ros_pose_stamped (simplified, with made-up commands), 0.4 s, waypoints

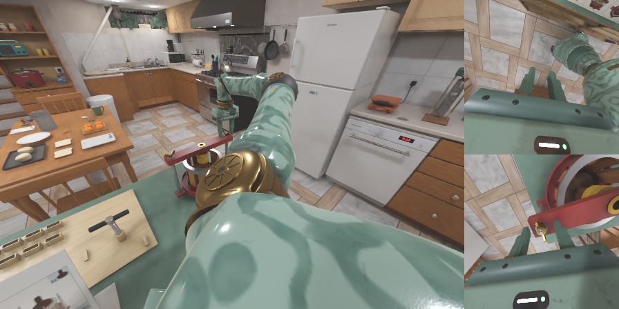R 132 -773 239, 0 -1 -100, 79 61 -1, 48. L 376 262 350, -1 0 -100, -66 -75 0, 26. Base. Head -86 35. Camera 55 -88 595, 6 -82 -57, -100 -7 0
right_pose: {position: {x: 0.1318, y: -0.7730, z: 0.2389}, orientation: {x: -0.440, y: -0.898, z: 0.003, w: 0.000}}
right_gripper: {position: 0.0478}
left_pose: {position: {x: 0.3761, y: 0.2625, z: 0.3499}, orientation: {x: -0.936, y: 0.353, z: 0.003, w: 0.001}}
left_gripper: {position: 0.0262}
base: {forward: 0.0000, left: 0.0000, turn_left: 0.000}
head: {pan: -1.499, tilt: 0.606}

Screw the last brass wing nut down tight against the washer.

right_pose: {position: {x: 0.1320, y: -0.7729, z: 0.2397}, orientation: {x: -0.439, y: -0.898, z: 0.003, w: 0.001}}
right_gripper: {position: 0.0087}
left_pose: {position: {x: 0.3761, y: 0.2626, z: 0.3500}, orientation: {x: -0.936, y: 0.353, z: 0.003, w: 0.001}}
